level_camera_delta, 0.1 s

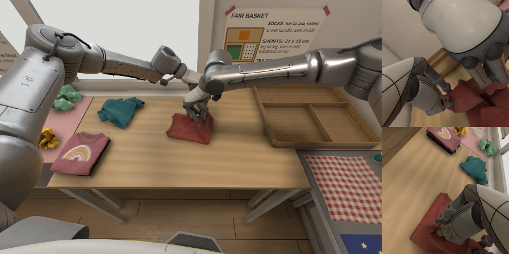R 33 507 441, 28 96 -5, -94 28 18, 1, tips 16 37 135, 26 53 135, 8 56 136, -11 51 131. L 56 507 544, 27 96 -5, -94 28 19, 1, tips 17 -41 134, 26 -59 137, 1 -57 136, -11 -50 131. Base. Head 9 52. Camera 1484, 0 79 62, 100 0 0

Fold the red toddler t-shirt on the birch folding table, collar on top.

R473512506500500495499t507548474i491475486m498485491r500500500 L473512506498500494499t506455475i493528485m505516491r500498501 B500500500
